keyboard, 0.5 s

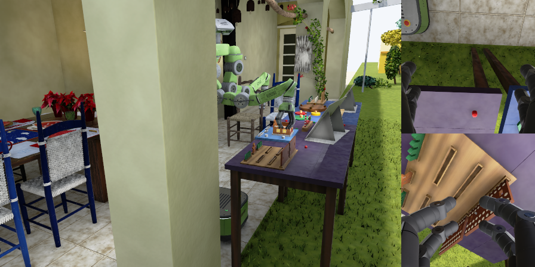R 498 486 1798, -15 96 -25, 97 19 12, 28, tips 18 -22 147, 18 22 146, -18 22 147, -18 -22 147. L 544 516 2629, 0 100 0, 47 0 88, 126, tips 18 74 147, 18 -74 147, -18 -74 147, -18 74 147. Base. Camera 1447, -1 27 96, 100 4 0

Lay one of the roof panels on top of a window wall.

R> a23 f16 s114 k10 e20 l4 x1
